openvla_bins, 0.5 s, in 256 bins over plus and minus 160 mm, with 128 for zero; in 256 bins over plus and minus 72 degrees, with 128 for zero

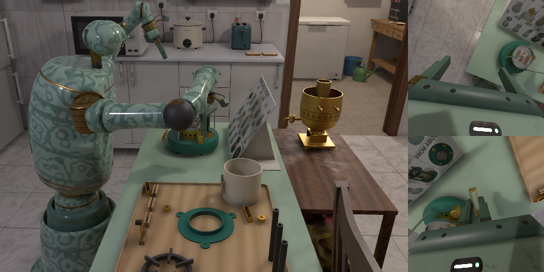R 4 -16 1411, -1 92 40, -41 36 -84, 14. L -189 -385 1742, 41 80 44, 18 40 -90, 110. Base. Camera 705, 1 -91 -41

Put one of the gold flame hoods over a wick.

97 88 205 129 110 120 0 128 128 128 128 128 128 255 128 128 128
